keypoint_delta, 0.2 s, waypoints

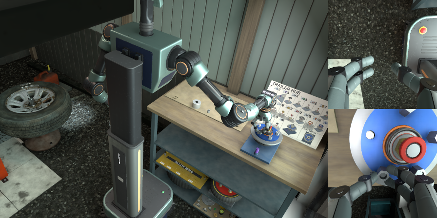R 624 1044 1167, 6 100 -5, 83 -8 -55, 11, tips 0 -15 145, 12 15 146, -12 11 147. L -283 1369 1472, -11 99 6, 73 12 -67, 30, tips 0 24 145, 12 -23 147, -12 -23 147. Base. Camera 2028, 4 62 79, 100 -6 0

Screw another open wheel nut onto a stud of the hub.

R505499505511500494478501492t500509497i500494498m500496498 L501500500502501497496499503t500500500i500500500m500500500 B500500500
